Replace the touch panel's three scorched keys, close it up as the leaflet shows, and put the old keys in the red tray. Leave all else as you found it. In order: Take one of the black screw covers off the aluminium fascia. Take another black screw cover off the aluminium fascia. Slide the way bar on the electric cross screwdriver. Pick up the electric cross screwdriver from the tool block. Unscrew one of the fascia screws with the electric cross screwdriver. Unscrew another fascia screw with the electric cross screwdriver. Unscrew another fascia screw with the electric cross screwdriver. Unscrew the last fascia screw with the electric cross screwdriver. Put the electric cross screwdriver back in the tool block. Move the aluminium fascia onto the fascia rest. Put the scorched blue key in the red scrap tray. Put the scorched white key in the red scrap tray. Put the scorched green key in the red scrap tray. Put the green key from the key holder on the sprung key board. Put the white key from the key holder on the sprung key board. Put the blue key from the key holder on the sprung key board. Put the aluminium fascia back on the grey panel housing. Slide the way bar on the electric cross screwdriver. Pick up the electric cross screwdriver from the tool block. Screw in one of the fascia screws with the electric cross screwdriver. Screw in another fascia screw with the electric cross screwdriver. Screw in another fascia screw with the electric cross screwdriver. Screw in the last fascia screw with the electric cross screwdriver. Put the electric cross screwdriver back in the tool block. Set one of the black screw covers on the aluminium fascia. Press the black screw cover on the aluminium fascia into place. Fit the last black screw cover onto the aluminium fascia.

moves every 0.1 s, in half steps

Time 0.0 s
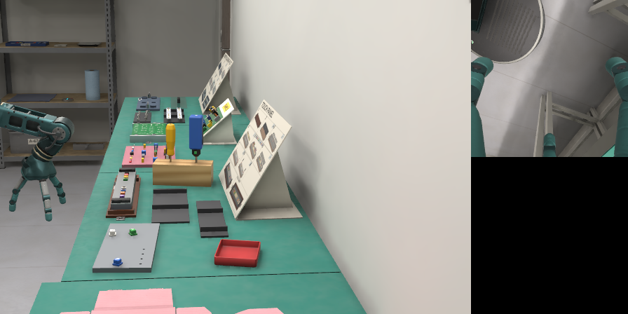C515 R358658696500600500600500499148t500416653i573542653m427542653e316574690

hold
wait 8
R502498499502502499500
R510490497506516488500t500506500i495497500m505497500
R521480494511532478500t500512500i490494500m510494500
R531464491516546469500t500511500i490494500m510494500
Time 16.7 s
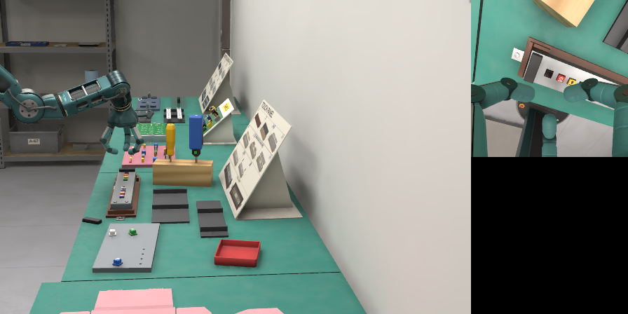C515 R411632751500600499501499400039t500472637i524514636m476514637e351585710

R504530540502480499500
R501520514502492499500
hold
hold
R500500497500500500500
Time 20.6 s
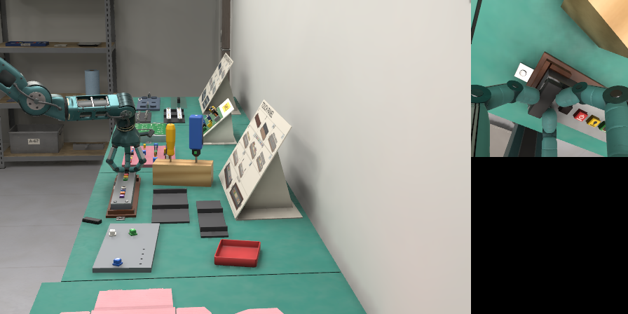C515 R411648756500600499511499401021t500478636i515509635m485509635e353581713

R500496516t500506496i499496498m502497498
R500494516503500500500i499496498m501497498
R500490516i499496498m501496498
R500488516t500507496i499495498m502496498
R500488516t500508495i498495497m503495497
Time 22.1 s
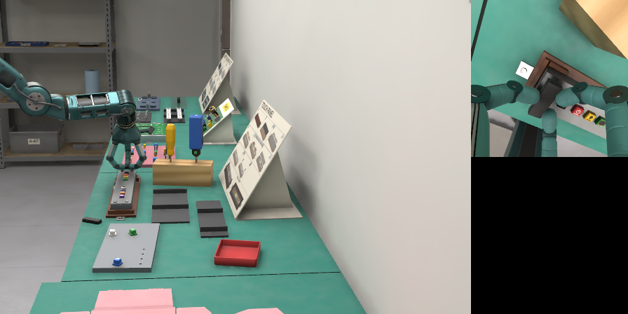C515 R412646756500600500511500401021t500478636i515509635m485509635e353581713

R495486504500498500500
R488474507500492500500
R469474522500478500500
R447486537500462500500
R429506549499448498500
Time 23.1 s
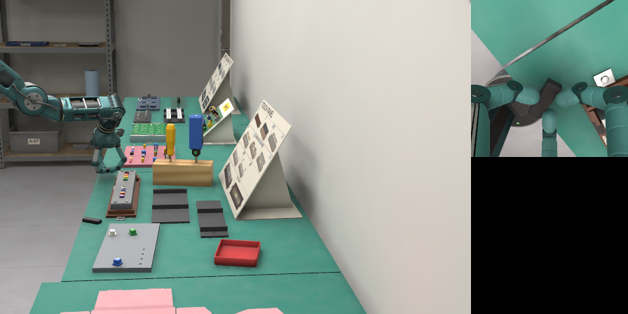C515 R392654769500600500559499419021t500478636i515509635m485509635e347583721

R498528501
R500520500
R500512500
hold
hold
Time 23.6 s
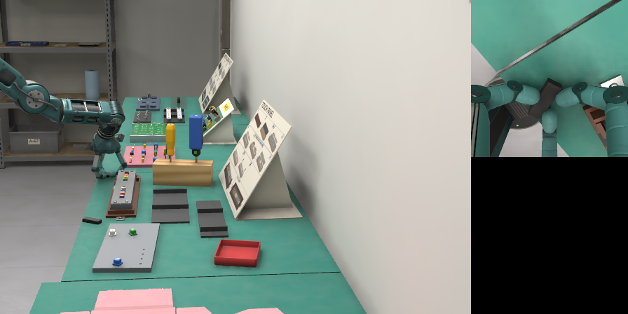C515 R392658770500600500559500419021t500478636i515509635m485509635e348582722

hold
Rt500505498i496498498m504498498
Rt500502499i499499499m501499499
Rt500499500i501500500m499500500
Rt500499500i501501500m499501500
Rt500498500i502501500m498501500
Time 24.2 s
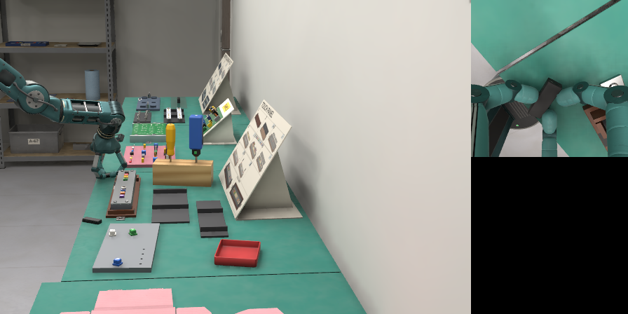C515 R392658770500600500559500419024t500476637i516509636m484509635e348582721

Rt500498500i502501500m498501500
Rt500494500i507504500m493504500
Rt500495500m493504501
Rt500498500i506503501
Rt500501500
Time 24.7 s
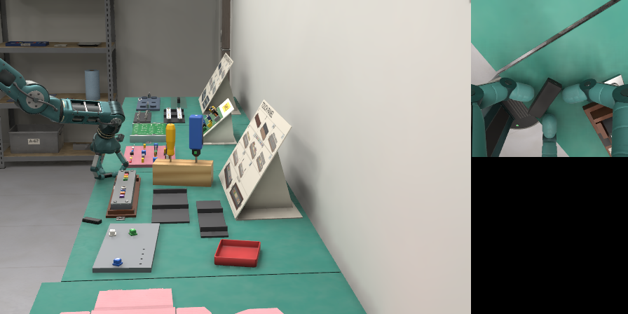C515 R392658770500600500559500419038t500471637i523513636m477513636e348582721

hold
hold
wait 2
R500480500
R500462500
R500454500
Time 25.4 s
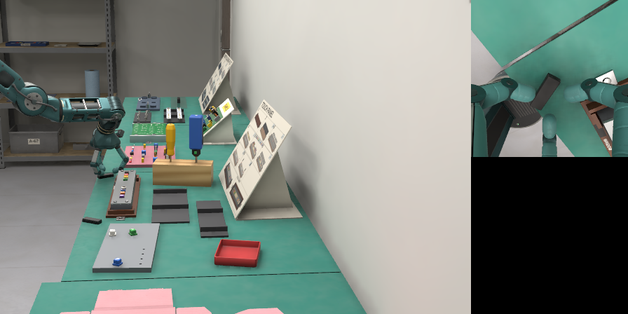C515 R392653770500600500559500419038t500472637i524514636m477514636e347583721

R500458500
R500474500
R500490500
hold
R500500500
Rm499500501
Rt500494506i506503506m494504507
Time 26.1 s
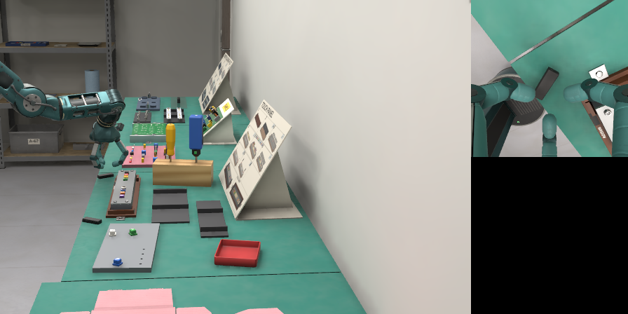C515 R392648770500600500559500419038t500472637i524514636m476514636e346584720

Rt500479514i521512515m479512515
Rt500458516i533519516m467519516
Rt500455509i538522509m462522509
hold
Rt500483498i518510498m483510498
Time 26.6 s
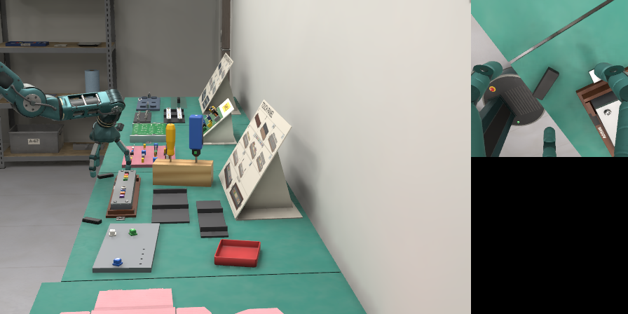C515 R392648770500600500559500419135t500423654i565537654m435537654e346584720

Ri508505499
hold
hold
hold
R489490519500502500500
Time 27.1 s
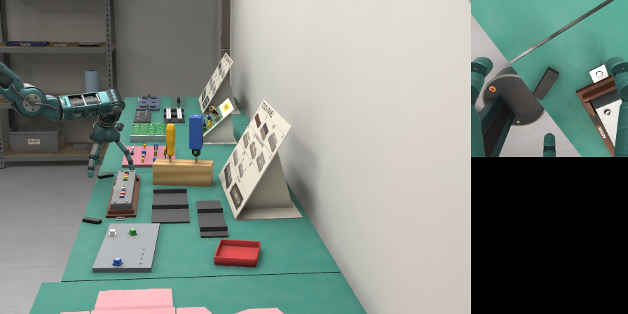C515 R392648770500600500559500419148t500415652i573542653m428542652e346584720

R475478540500508500500
R458462566500518500500
R445452585500528500500
R439444600500536500500
R435440605500540500500
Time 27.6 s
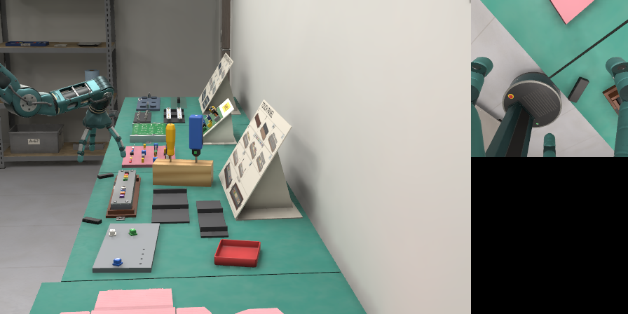C515 R381639787500600499543499410148t500415652i573542653m428542652e339585727

R434440606500542500500
R434442606500542500500
R432442608500544500500
R432444608502542499500
R434450603502538499500
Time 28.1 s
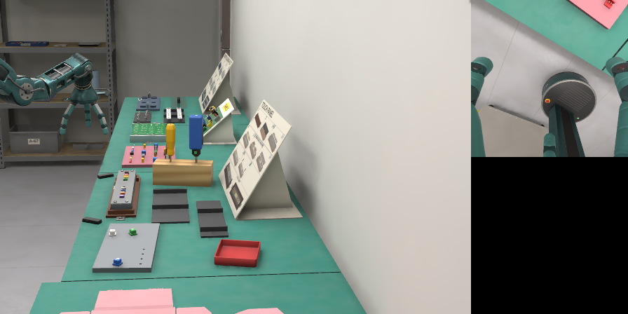C515 R364624815500600499506499400148t500415652i573542653m428542652e331579743

R439456594501532502500
R452468574501522502500
R469482550502512499500
R484494525502506499500
hold
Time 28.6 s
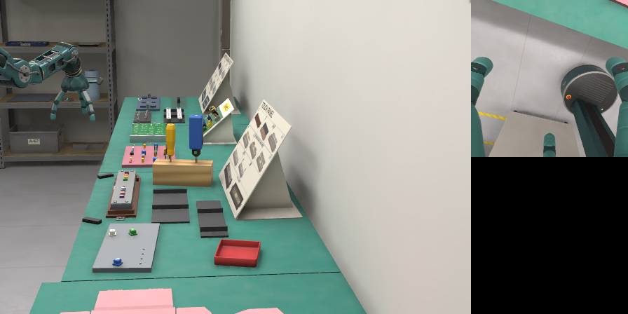C515 R354617832500600499488499401148t500415652i573542653m428542652e325568755

hold
hold
hold
R500500500
B503500498
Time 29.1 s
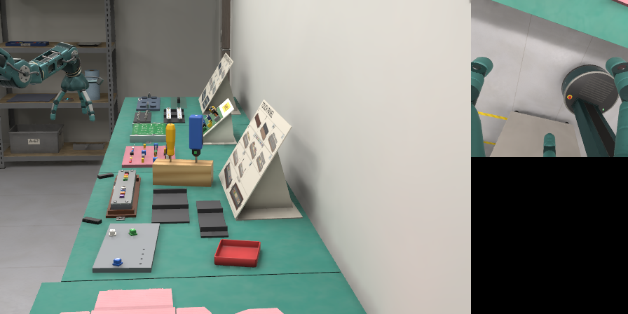C515 R354617832500600500488500401148t500415652i573542653m428542652e325569755

B512500492
B525500483
B538499474
R513502497 B549498466
B558498461
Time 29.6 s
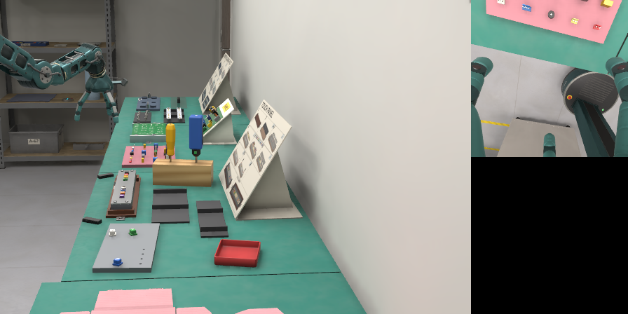C515 R383617824500600500480500402148t500415652i573542653m428542652e344569750

B564498458
B567497456
B567497454
B564497458
B558498462
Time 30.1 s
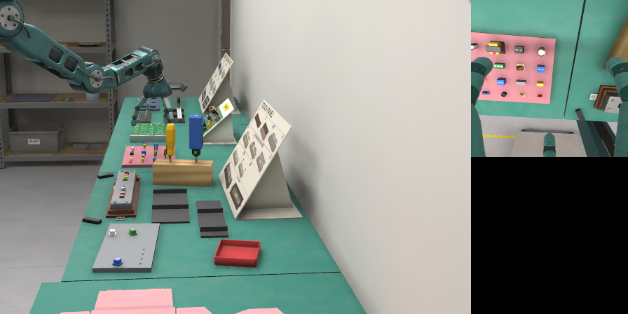C515 R436617803500600500465500406148t500415652i573542653m428542652e386569736

B550498467
B538499475
B526499483
R491498505 B512500492
R491498505
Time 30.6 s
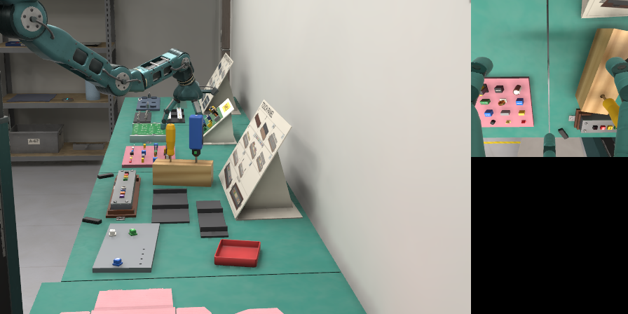C515 R459617791499600500459500409148t500415652i573542653m428542652e408568726

hold
hold
hold
hold
R498520491
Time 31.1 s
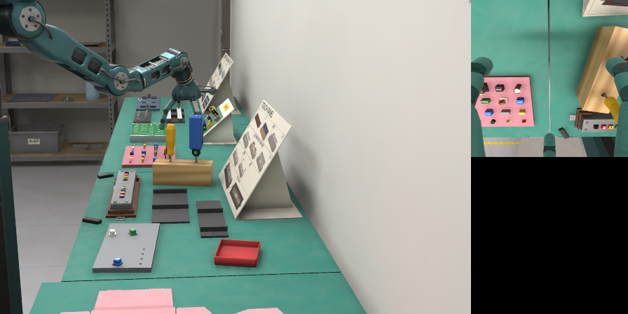C515 R458617791500600500459500409148t500415652i573542653m428542652e407568727

R493540485500498500500
R491554479500496500500
R494550479
R496538475
R499524473
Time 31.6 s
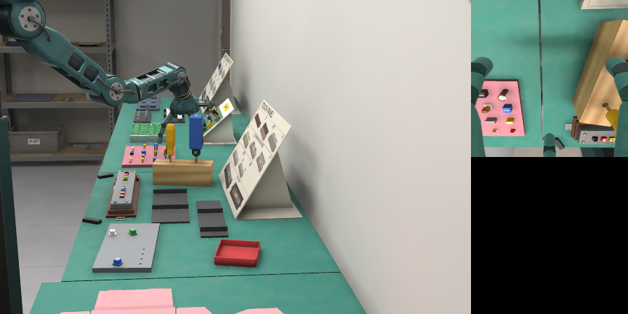C515 R456628786500600500460500408148t500415652i573542653m428542652e405575722

R499510476
R498504478
R498500481
R497502480i502501499
R499500486
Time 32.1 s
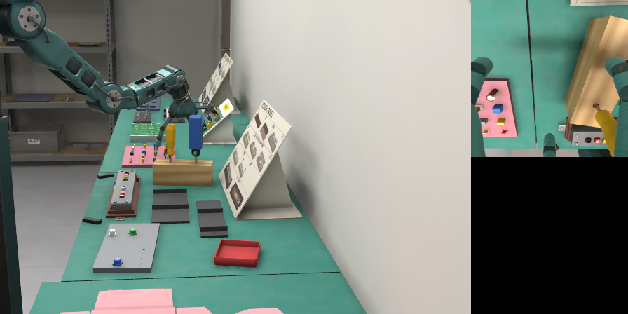C515 R456629781500600500460500408148t500415652i571541653m428542652e403580718

hold
hold
R500502497500500500500i504502498
hold
R500500497i504503498
R500500500t500504500i500500499m503498500
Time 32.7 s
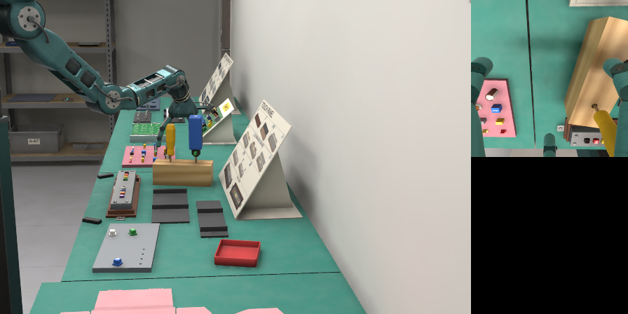C515 R456629781500600500461500408148t500415652i570541653m428542652e403581717

R501500514t500509500i495497499m508496500
R502496532t500512500i491495499m511494500
R501484540t500511500i490494500m510494500
R500472536t500508500i490494500m510494500
R501458524t500505500i489494500m510494500
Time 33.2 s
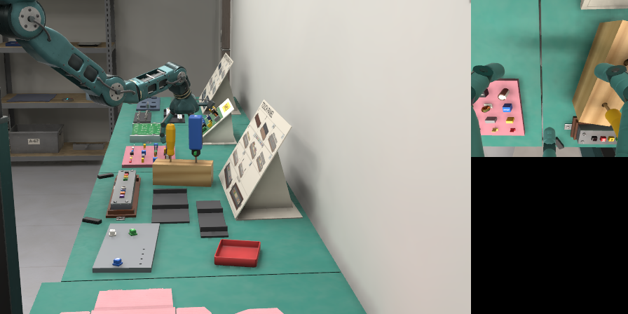C515 R456627787500600500461500408121t500431653i559534652m441534653e405575722

R503446510500496500500t500505500i490494500m510494500
R506420498500484500500t500506500i490494500m510494500
R513396484500472500500t500508500i490494500m510494500
R520388461501452502500t500508500i491495500m509495500
R527400435500436503500t500509500i496497500m504498500
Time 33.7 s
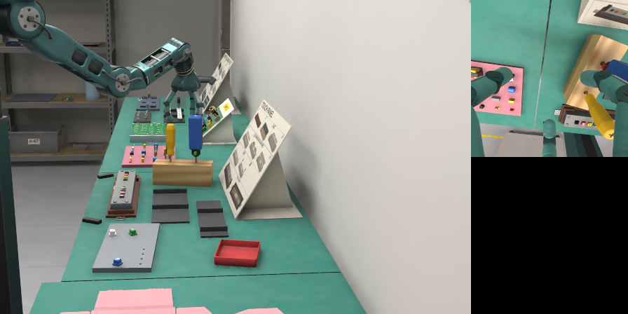C515 R458605786500600500479500402090t500441653i544525652m456525653e410568723

R533428413498424501500t500509500i497498500m503498500
R537458402500422500500t500509500
R536500400501432502500t500500499i495497500m505497500
R532532411500446503500t500505499i488493498m512493498
R522550434497466502500t500502500i499499500m501499500
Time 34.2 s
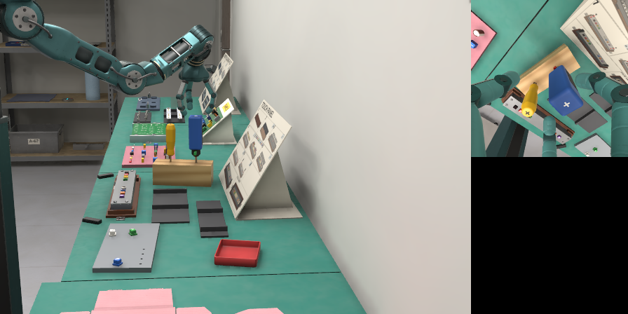C515 R467598763500600501538501408074t500450652i537521652m463521652e422565713

R515544460498482501500i504502500m496502500
R506530482m492505502
R502512493m496502500
Rt500501500
hold
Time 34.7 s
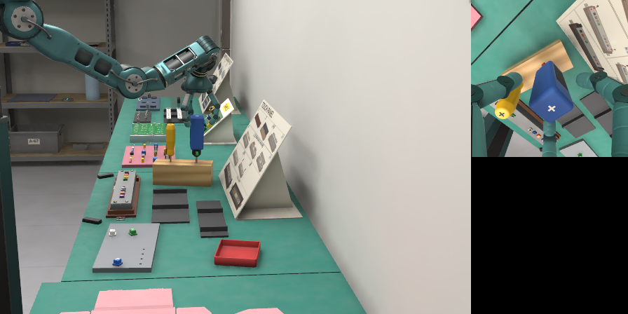C515 R468605757500600500545500411078t500453652i541523652m459524652e422567709

R500498500
R500490500e500490500
R500474500e500474500
R498458501e500460500
R498446501e501452502
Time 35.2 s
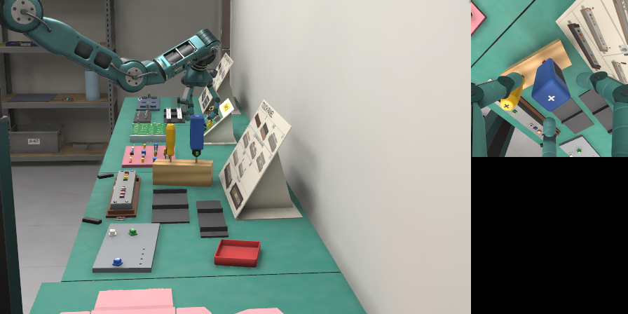C515 R468598757500600500545500411078t500453652i541523652m459524652e422562709

R500446500e501452502
R500450500e501454502
R500458500e500456500
R500460500e499458498
R500472500e497462500
